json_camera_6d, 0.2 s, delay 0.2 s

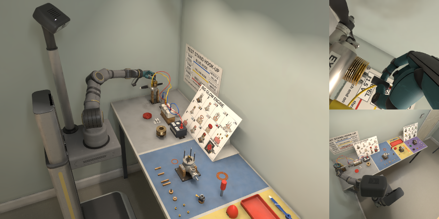R -63 -232 1923, 92 38 6, 21 -62 76, 1, tips 15 28 90, 17 47 92, 5 38 52. Base. Camera 1108, 2 -82 -57
{"arm": {"position": [-0.063, -0.232, 1.923], "rotation": [-0.326, 0.686, 0.650, 0.205, -0.620, 0.758], "gripper": 0.001, "thumb": [0.015, 0.028, 0.090], "index": [0.017, 0.047, 0.092], "middle": [0.005, 0.038, 0.052]}, "base": [0.000, 0.000, 0.000]}

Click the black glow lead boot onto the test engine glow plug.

{"arm": {"position": [-0.063, -0.223, 1.928], "rotation": [-0.320, 0.663, 0.677, 0.206, -0.649, 0.732], "gripper": 0.000, "thumb": [0.018, 0.044, 0.081], "index": [0.019, 0.032, 0.082], "middle": [0.005, 0.038, 0.053]}, "base": [0.000, 0.000, 0.000]}
